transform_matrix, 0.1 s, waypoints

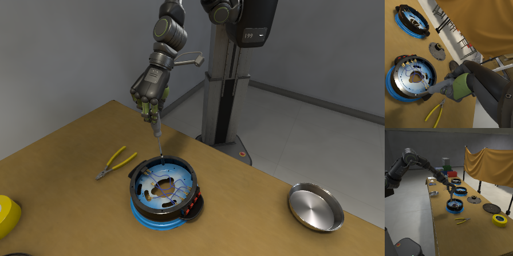R 487 -452 263, -3 -13 -99, 86 -51 4, 18, tips 18 32 113, 25 65 113, 9 66 114, -12 41 61, -26 46 51. Camera 909 -435 579, -73 16 -66, 20 98 2
matrix: 0.506 0.862 -0.034 0.487 0.852 -0.506 -0.133 -0.452 -0.132 0.038 -0.990 0.263; gripper: 0.018; thumb: 0.018 0.032 0.113; index: 0.025 0.065 0.113; middle: 0.009 0.066 0.114; ring: -0.012 0.041 0.061; little: -0.026 0.046 0.051

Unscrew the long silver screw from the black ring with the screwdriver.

matrix: 0.804 0.590 -0.081 0.487 0.580 -0.806 -0.115 -0.451 -0.133 0.046 -0.990 0.264; gripper: 0.003; thumb: 0.023 0.070 0.092; index: 0.023 0.046 0.107; middle: 0.005 0.047 0.106; ring: -0.012 0.042 0.060; little: -0.026 0.046 0.050
